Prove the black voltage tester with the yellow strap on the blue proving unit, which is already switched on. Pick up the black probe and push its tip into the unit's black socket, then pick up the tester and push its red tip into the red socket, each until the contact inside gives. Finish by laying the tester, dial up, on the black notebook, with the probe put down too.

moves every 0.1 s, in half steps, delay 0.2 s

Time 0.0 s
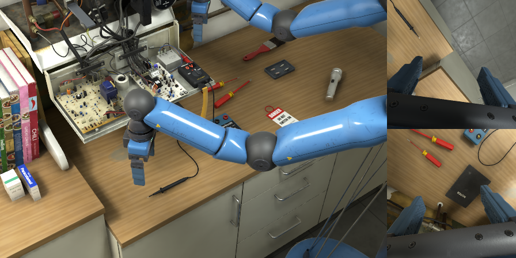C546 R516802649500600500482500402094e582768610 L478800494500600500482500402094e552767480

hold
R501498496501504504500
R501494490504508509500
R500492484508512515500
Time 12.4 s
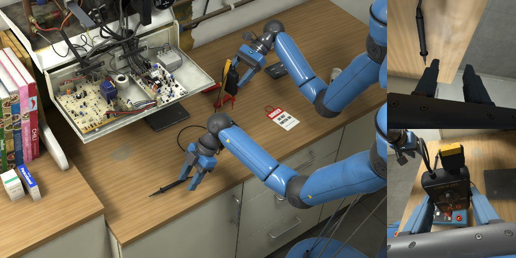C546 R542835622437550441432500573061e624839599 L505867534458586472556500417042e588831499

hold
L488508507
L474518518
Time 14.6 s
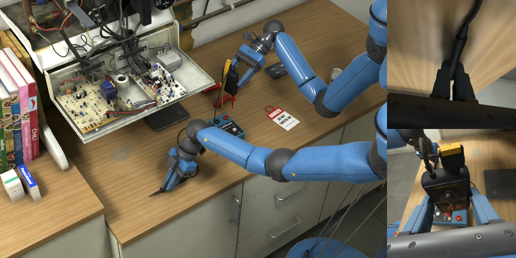C546 R542835622437550441432500573061e624839600 L489883544459586472557500418011e573815510

L524454517510498492500
L534460528520494489500
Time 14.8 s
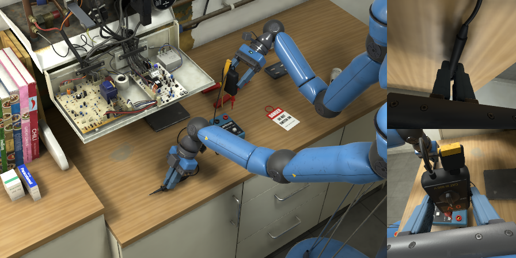C546 R542835622437550441432500573061e624839600 L491879545459587472557501418011e575817510

L537470533526492486500
L535484530529492483500
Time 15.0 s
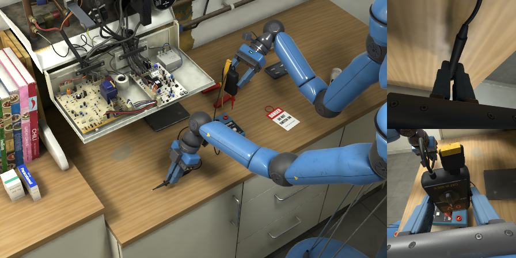C546 R542835622437550441432500573061e624839600 L494874548463590478559505419011e577819509

L533488530529492483500
L533488532529492483500
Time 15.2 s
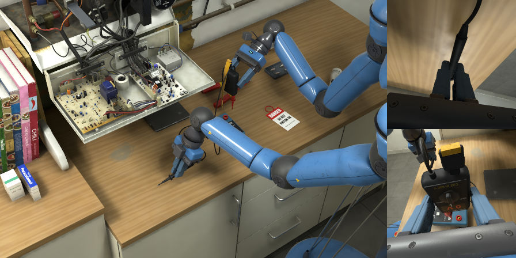C546 R542835622437550441432500573061e624839600 L498872552469594488561510422011e578820507

L534488534530490481500
L534486536530490481500
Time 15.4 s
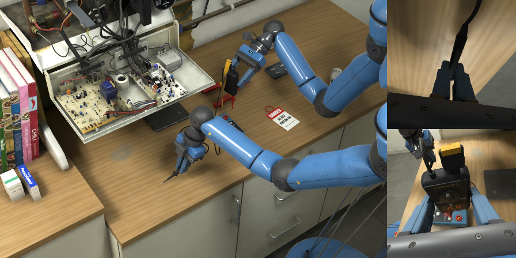C546 R542835622437550441432500573061e624839600 L502871555475597498565515425011e578821506

L533486538529492483500
L533486540529492483500
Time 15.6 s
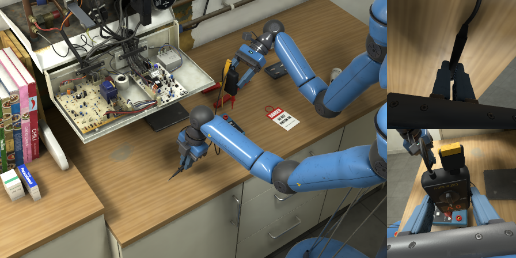C546 R542835622437550441432500573061e624839600 L506869559482598508569519430011e578822505

L530484541528490481500
L530482543529490479500
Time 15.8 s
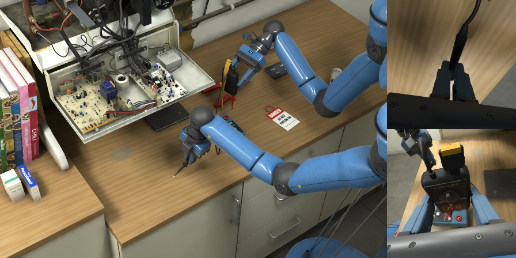C546 R542835622437550441432500573061e624839599 L509868564488597519572522434011e579823504

L529482545529492479500
L529482547526492480500
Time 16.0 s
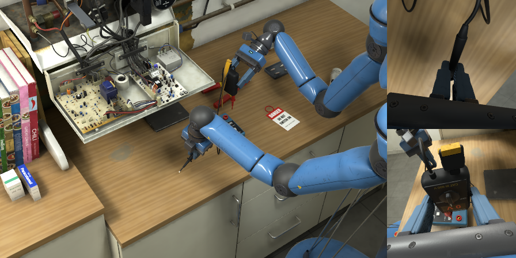C546 R542835622437550441432500573061e624839599 L512866569494596529576523440011e578823503

L528480551526490480500
L527480553527490478500
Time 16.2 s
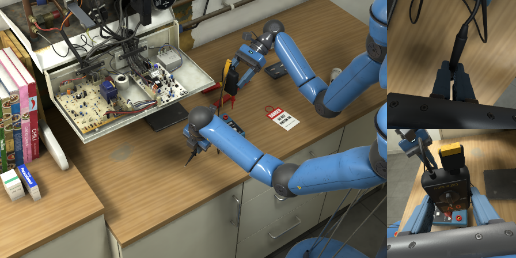C546 R542835622437550441432500573061e624839599 L515864574500592539580523444011e578823503

L527480553527490478500
L525478554527492478500
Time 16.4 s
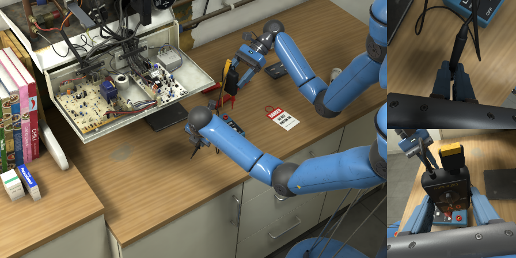C546 R542835622437550441432500573061e624839599 L519862580506588548584521450011e577822504

L522476556527492478500
L520472555527492478500
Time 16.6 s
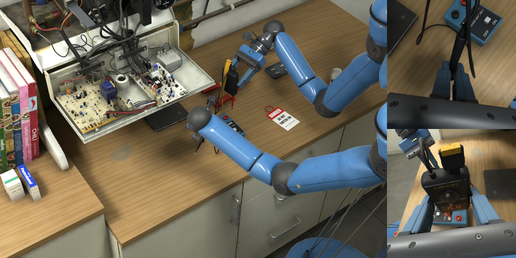C546 R542835622437550441432500573061e624839599 L521860587512581557587519455011e577822504

L522472558525492476500
L522474558525492476500
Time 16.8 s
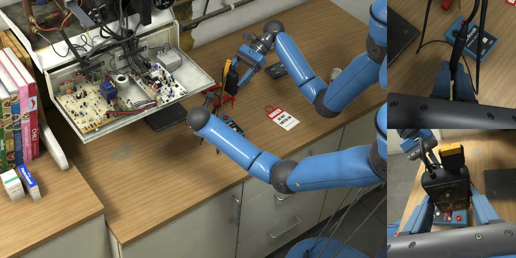C546 R542835622437550441432500573061e624839599 L523857593516574565590516460011e576821505

L520472557525492476500
L520472557525492478500
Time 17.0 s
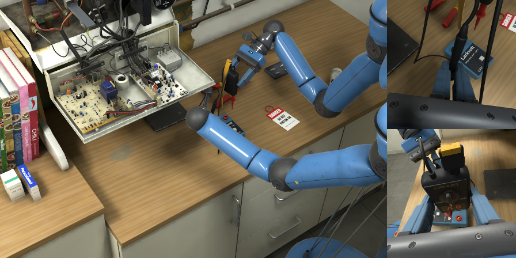C546 R542835622437550441432500573061e624839599 L526854600521566573593511464011e576819507

L520480555522492479500
L519490551520492481500
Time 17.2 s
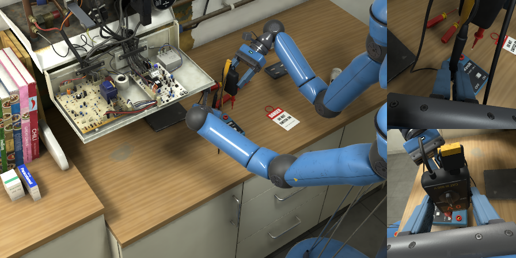C546 R542835622437550441432500573061e624839599 L528851606524556579594506467011e575818509

L520508534513496489500
L518522517505498497500
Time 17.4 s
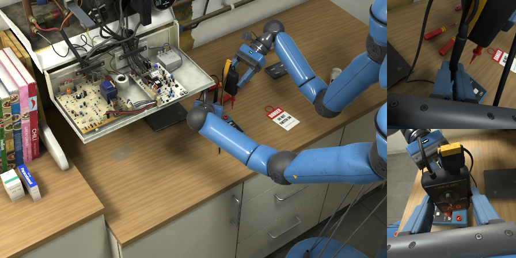C546 R542835622437550441432500573061e624839599 L530850612525548584596501471011e575816511

L509516505
L502506499500500500500
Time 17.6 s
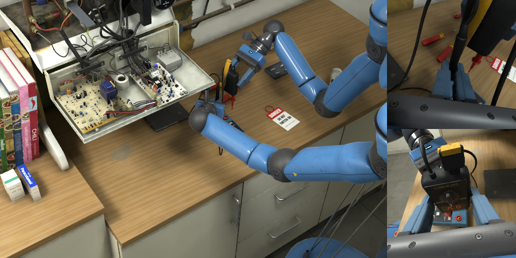C546 R542835622437550441432500573061e624839599 L532852615526546585596500471011e576816511

hold
hold
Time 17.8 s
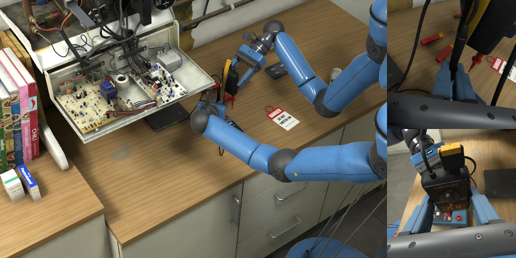C546 R542835622437550441432500573061e624839599 L532853615525546585596500471011e576816511

L500506500
L500512500
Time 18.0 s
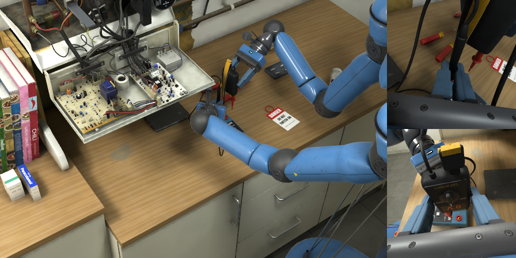C546 R542835622437550441432500573061e624839599 L532853614526546585596500471011e576816511

L501512498
R500500500 L499512498
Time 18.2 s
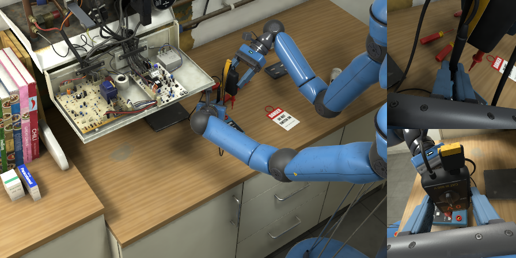C546 R542835622437550441432500573061e624839599 L532855615526546585596500471011e576816512

R491506502 L498512499
R482512504498500499500 L500512500
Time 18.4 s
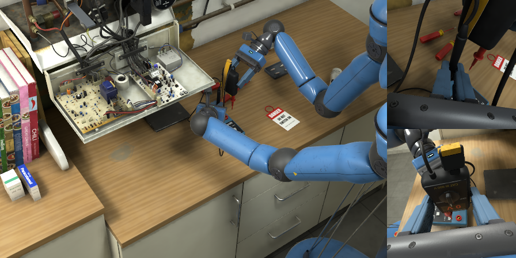C546 R542835622437550441432500573061e624839599 L532856614526546585596500471011e575816512

R478520506
R478524506
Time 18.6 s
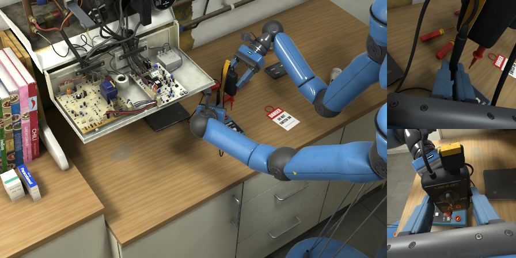C546 R540837622437550440431500573061e623839600 L532857614526545585596500471011e575815512

R484524504
R493520502
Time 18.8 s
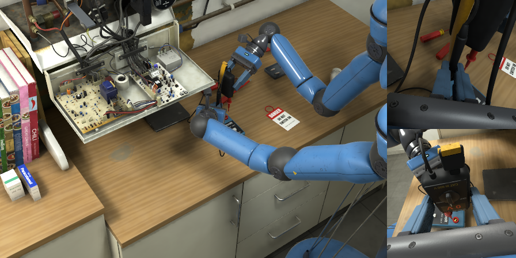C546 R538840623437550440431501573061e622838600 L532857614525545586596500471011e575815512

R500512500
hold
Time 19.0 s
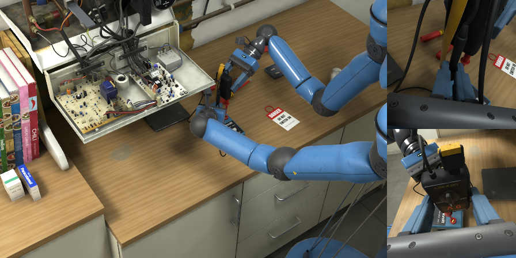C546 R537842623437550440432500573061e622838600 L532857614526545586596500471011e575815512

hold
hold
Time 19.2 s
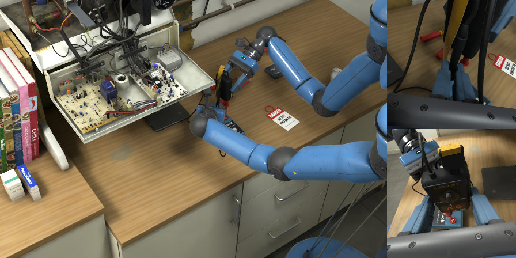C546 R537843623437550440432500573061e623839600 L532857614526545586596500471011e575815512

hold
hold
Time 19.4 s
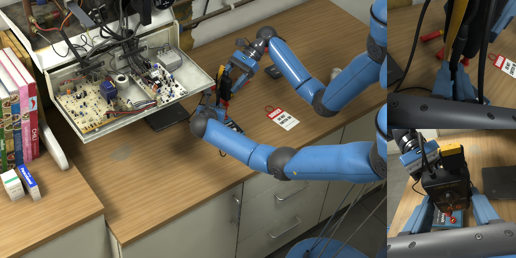C546 R537843623437550440432500573061e623839600 L532857614526545586596500471011e575815512

hold
hold
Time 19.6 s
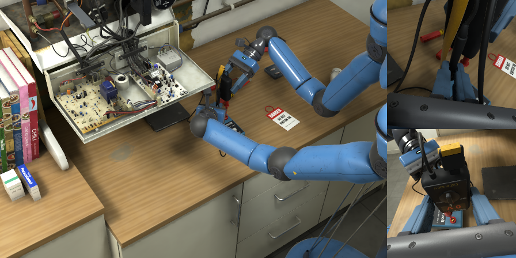C546 R537843623437550440432500573061e623839600 L532857614526545586596500471011e575815512

hold
hold
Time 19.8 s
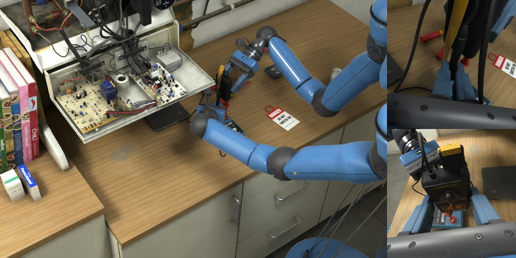C546 R537843623437550440432500573061e623839600 L532857614526545586596500471011e575815512

hold
hold
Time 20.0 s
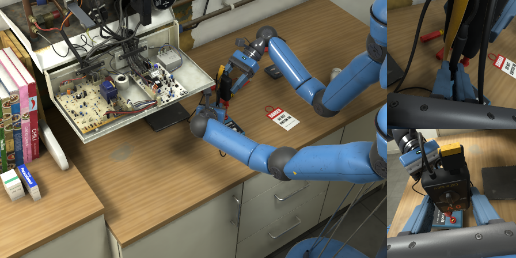C546 R537843623437550440432500573061e623839600 L532857614526545586596500471011e575815512

R498506501
R498512501
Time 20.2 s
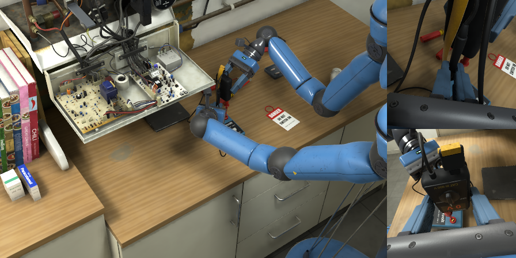C546 R537843623437550440432500573061e623839600 L532857614526545586596500471011e575815512

R500514500
R500512500
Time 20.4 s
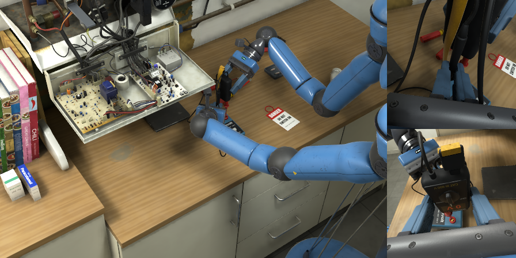C546 R537844623437550440432500573061e623839600 L532857614526545586596500471011e575815512

R499512502
R500512500
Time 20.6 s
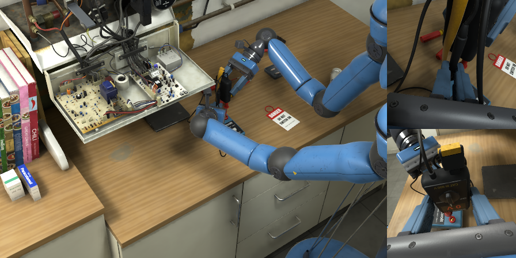C546 R537845623437550440432500573061e623839599 L532857614526545586596500471011e575815512

hold
hold
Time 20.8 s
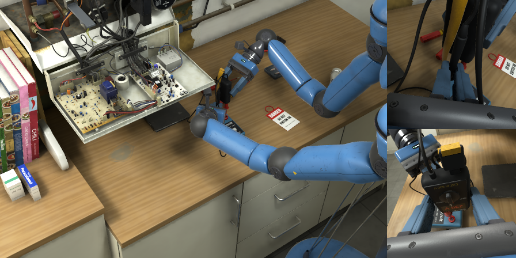C546 R537846623437549440432500573061e623839599 L532857614525545586596501471011e575815512

hold
hold
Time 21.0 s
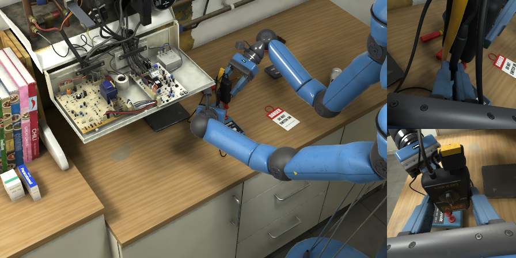C546 R537846623436549440432500573061e623839599 L532857614525545586596501471011e575815512

hold
R498488499 L502492501
R498468499501498498500 L499476498
R491456502506494502500 L490466485497500503500
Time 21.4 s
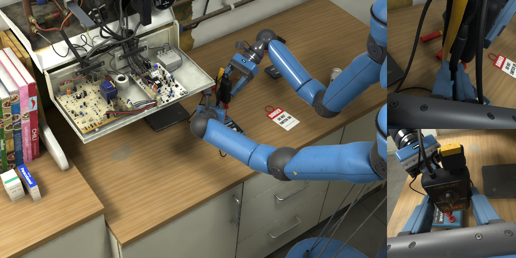C546 R537845623437549440432501573061e623839599 L532856614525545585596500471011e575816512

R487460503514488504500 L480470468495502505500
R481484503522482504500 L468492450490504508500
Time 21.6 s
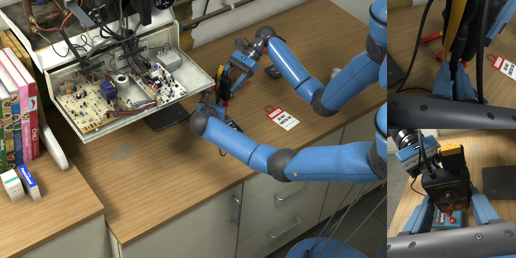C546 R536841624438550440430499572061e621838601 L531853613525547585596501471011e576817510

R474508505526478505500 L455514436486504513500
R469520506528478503500 L451528429486504515500
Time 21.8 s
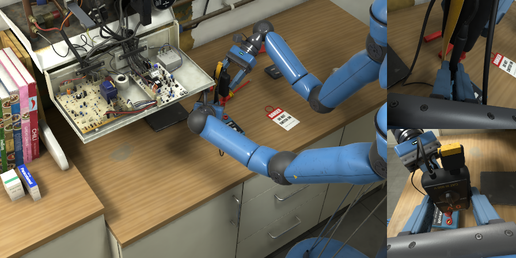C546 R534838624441554440426492566061e618836604 L527851608525551583595502470011e574817509

R471522509528478503500 L453528429484504514500
R471520507528476505500 L459524431481504518500
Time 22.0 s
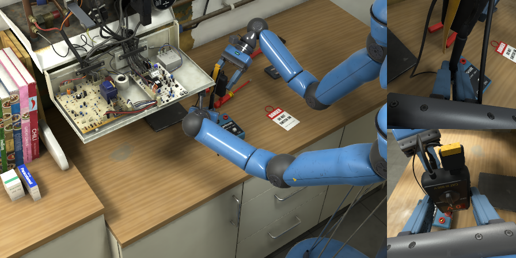C546 R530841625446560441420484558061e614834605 L522854600523557579595506468011e573818506

R473518507528476505500 L466522435478506519500
R473518509530478504500 L476520444478508519500
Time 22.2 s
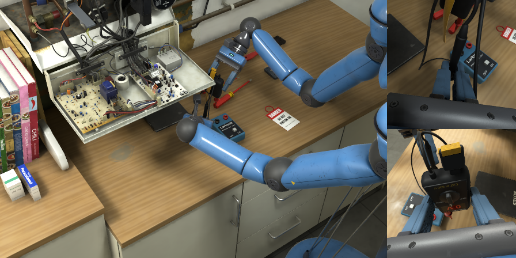C546 R527843625450565443415477548061e611832606 L517857592520564575594510466011e572818503

R471520509530478504500 L482516452478508519500
R471520509528476503500 L487514457476506520500
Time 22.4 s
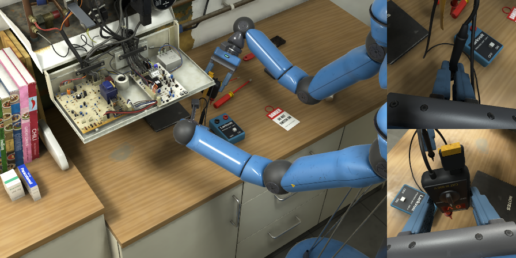C546 R524846626454571446412471537061e607830607 L514860585518571568592513463011e571818502

R470520511528476505500 L492512462476506520500
R470518511528478505500 L496510468478508519500
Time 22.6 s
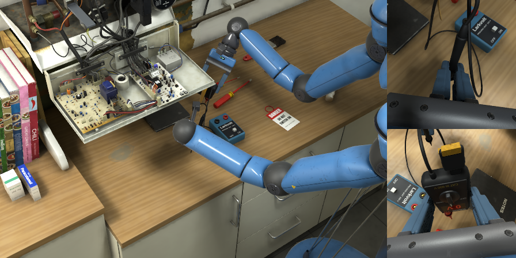C546 R520848627458576450409466525061e604828607 L513861580513578561590517459011e572819501

R471516509528478503500 L498508468478508519500
R471518509528478503500 L500508471478508519500
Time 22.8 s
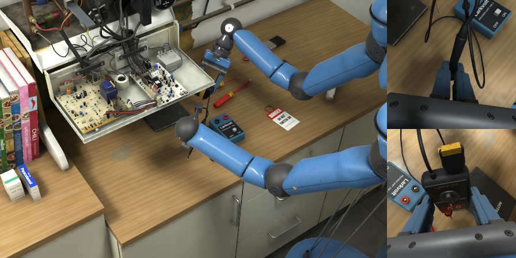C546 R517851629460580455408462513061e601826608 L512863577509584554587520455011e573820501

R470518511528476505500 L499508473479508517500
R470518511528476505500 L497508474477508516500
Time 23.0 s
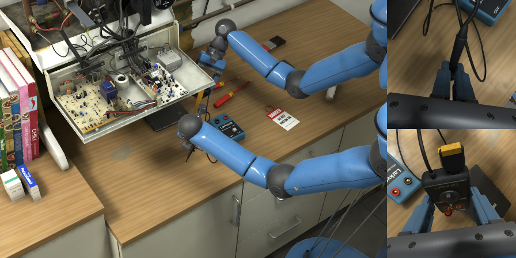C546 R513853629463584460408460501061e598824607 L512864573504589546584522450011e575822501

R470516511530478504500 L499510475476508518500
R470516511530478504500 L498510477476510518500
